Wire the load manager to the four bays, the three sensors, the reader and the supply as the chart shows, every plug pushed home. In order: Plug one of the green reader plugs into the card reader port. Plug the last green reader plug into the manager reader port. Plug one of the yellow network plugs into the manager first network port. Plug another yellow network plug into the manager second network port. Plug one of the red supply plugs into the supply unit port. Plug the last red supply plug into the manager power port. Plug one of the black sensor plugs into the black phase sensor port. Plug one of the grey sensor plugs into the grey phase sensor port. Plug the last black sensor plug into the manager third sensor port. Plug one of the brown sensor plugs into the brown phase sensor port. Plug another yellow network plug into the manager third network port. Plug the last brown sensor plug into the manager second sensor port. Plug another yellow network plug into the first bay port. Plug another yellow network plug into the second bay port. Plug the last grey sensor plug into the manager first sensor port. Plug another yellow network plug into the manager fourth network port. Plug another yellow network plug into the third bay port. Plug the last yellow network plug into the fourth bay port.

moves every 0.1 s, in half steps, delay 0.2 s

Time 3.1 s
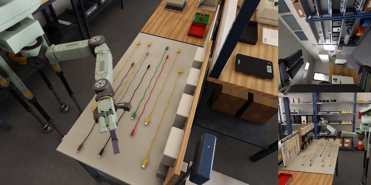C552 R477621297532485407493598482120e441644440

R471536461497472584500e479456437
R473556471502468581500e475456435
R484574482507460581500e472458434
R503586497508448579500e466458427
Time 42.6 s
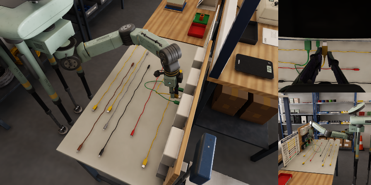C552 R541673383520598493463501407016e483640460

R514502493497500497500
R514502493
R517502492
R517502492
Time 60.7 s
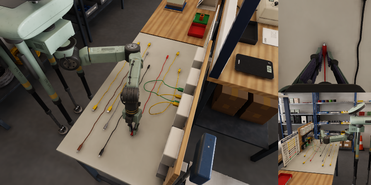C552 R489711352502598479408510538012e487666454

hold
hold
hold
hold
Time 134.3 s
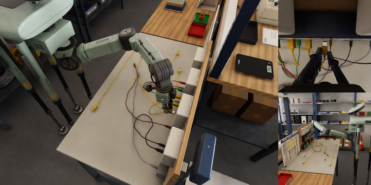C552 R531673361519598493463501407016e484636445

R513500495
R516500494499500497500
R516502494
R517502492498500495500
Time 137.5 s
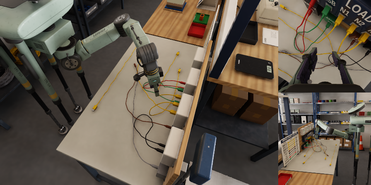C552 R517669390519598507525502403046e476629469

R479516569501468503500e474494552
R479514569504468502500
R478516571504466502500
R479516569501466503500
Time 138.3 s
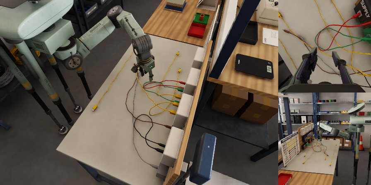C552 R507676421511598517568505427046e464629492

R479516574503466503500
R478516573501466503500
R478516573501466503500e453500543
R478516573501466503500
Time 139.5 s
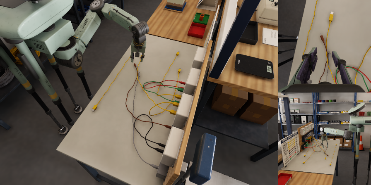C552 R493688468491598519600510497046e433633519

R492542525500468500500
R495542517500472500500
R499532508500480500500
R498522504500486500500
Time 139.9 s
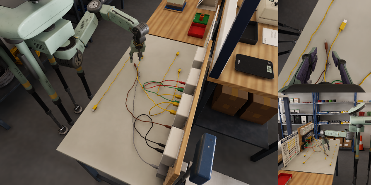C552 R491697474486598516597511522046e430637522

R497514501500490500500
R500510500500494500500
R502506501
R500504500500498500500
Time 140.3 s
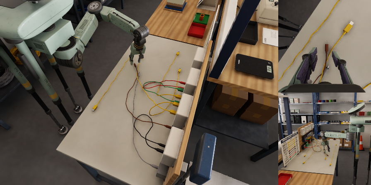C552 R491700475484598515595511530046e430639522

hold
hold
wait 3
R497508516500502500472e490498502
R494520530500504500500
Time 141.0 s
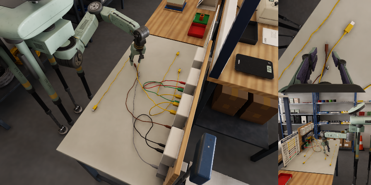C552 R491701475484598514595511531046e430639522

R493530532500506500500
R496534524
R498530514
R498524504
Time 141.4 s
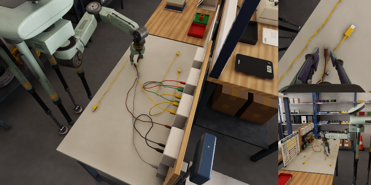C552 R490705480485598515595511528027e426641524

R500518500
R502512496
R504506486
R506502476
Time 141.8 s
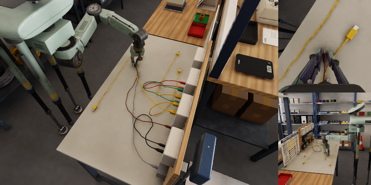C552 R490710481485598515595511528018e426644525

R506500475
R506500476
R506500481
R503500488
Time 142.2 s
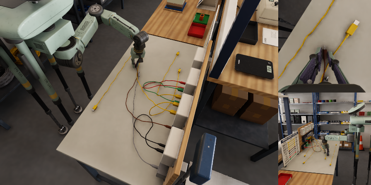C552 R491711477485598515595511528018e430644523

R501500498
R499500502
hold
R499500502
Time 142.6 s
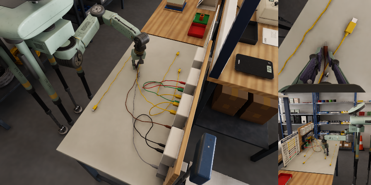C552 R491711475485598515595511528018e431644523

hold
hold
hold
hold
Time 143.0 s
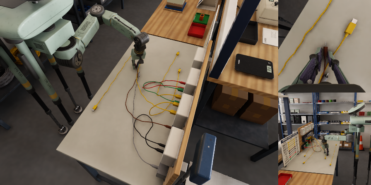C552 R491711475485598515595511528018e431644523

hold
R503500499500502500500
R503500497500506500500
R503500497
R503502497
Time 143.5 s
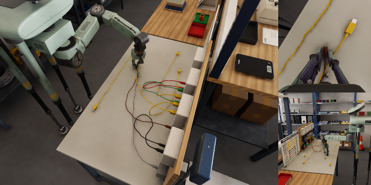C552 R492711475485598515596511527018e431644523

R503502499501502498500
R501504498
R500504500500500500500
hold
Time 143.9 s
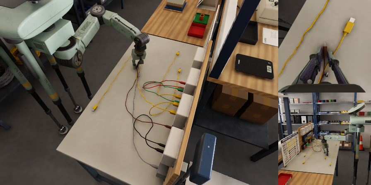C552 R492711475486598516596510524018e432644523

hold
R500504500500500500482
hold
hold
hold
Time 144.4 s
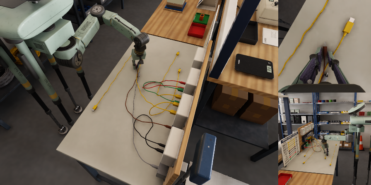C552 R492711475486598516596510525016e432644523

hold
hold
hold
hold
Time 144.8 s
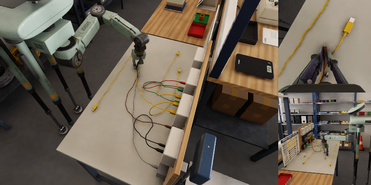C552 R492711475486598516596510524012e432644523

R500482500500508500500e497482497
R500458500500516500500
R500432500500524500500
R501418498500532500500
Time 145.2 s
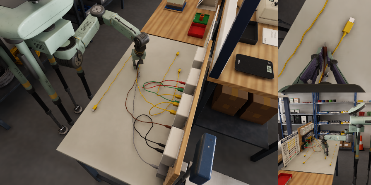C552 R492708475486598516597510520012e431641522

R501414492502536501500
R502424481501536503500
R503438458499536502500e519468480
R505452437500536500500
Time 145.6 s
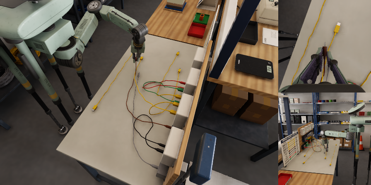C552 R492691473491598519599510497012e430635521

R506468415500536500500
R507482401500534500500
R509488393500534500500
R507490392500536500500e569484445
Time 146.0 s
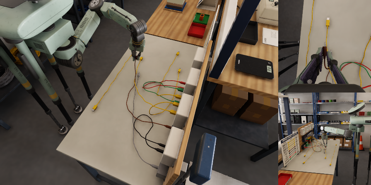C552 R493682459496598521595510471012e441630514

R507490392498536499500e564484440
R506488394497534501500e564488436
R506488394499534502500e562490431
R507490397500534500500e559492427
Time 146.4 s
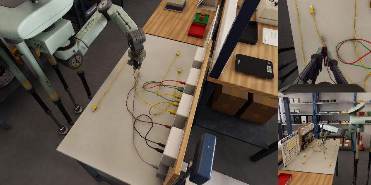C552 R495679435502598522584511447012e456627500

R506490394498534499500e556496424
R507488392498536499500e552494420
R507488392498536499500e547496416
R507488392498534499500e541496413
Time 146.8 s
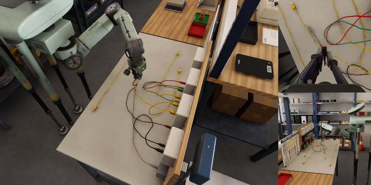C552 R496677412506598521568511427012e468625483

R507488392498534499500e536498411
R508488395499534497500e529498412
R506490394499536497500e526502409
R506490394498536499500e521504409
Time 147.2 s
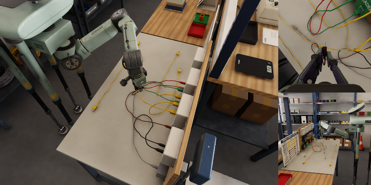C552 R498674389511598519547511412012e476624463

R507490392498536499500e516506407
R509488393498536499500e509506406
R507488392498536499500e503506406
R508490395498534499500e498506408
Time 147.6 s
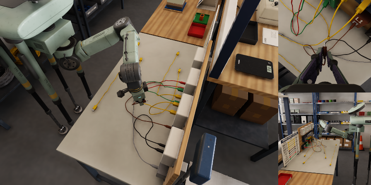C552 R499672365516598515522511403012e480625442

R512492396498534499500e493510408
R515494402498536499500e490512415
R527500416499536497500e489514428
R539506430499536497500e491520444
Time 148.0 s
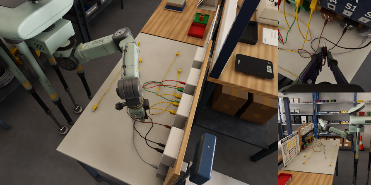C552 R501670343518598511496511401012e478627422

R543514451498532499500e495520461
R542514468498526499500e498516475
R536512483499520497500
R526510489498514499500
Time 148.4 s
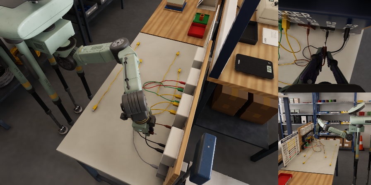C552 R508671329520598505472511405012e477631412

R518506494498508499500
R512502497498504499500
R507502499500504500500
R505502498
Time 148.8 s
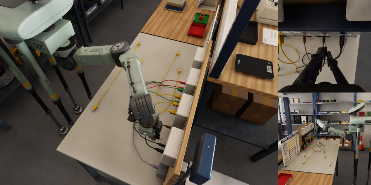C552 R513673327521598503463511408012e477633410

hold
hold
hold
hold
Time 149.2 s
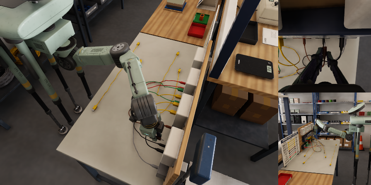C552 R514673326521598502462511408012e477633410

hold
R505500498
R512500497498498499500
R516500494
R516500494499498497500
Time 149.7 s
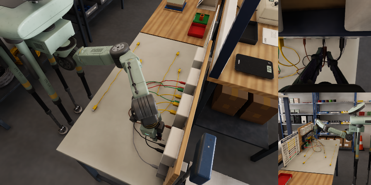C552 R515673326521598502462510408012e477633409

R514500493
R513500495500500496500
R515500495
R518500494498500495500
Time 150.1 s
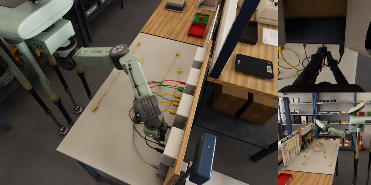C552 R518673325523597502463511408012e476634407

R516500494
R518500493498500495500
R510500496
R500500500498500499500
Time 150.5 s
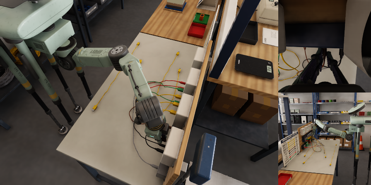C552 R520673324524597502463511408012e475634405

R497498501
hold
hold
R499498502502500501512
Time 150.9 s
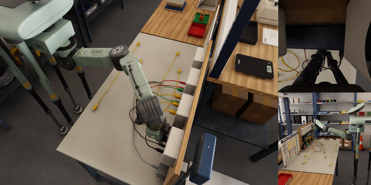C552 R520673324524597501463510408012e476634406

hold
R497500501500500500500
R500500500
hold
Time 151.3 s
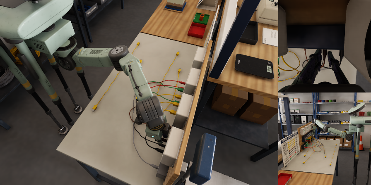C552 R520673324524597502463511408024e476634406

R500500500
R492494503500496500500
R481480509500488500500e496480509
R469468522500480500500e496472520
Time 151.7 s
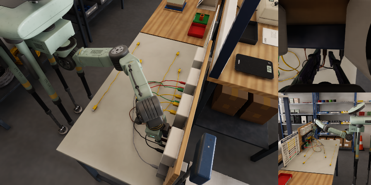C552 R519673325524597502464511407024e476634407

R463464536500474500500e501474533
R465470552499472502500e507476549
R473482569499472502500e513480566
R480496583499472502522e516484581
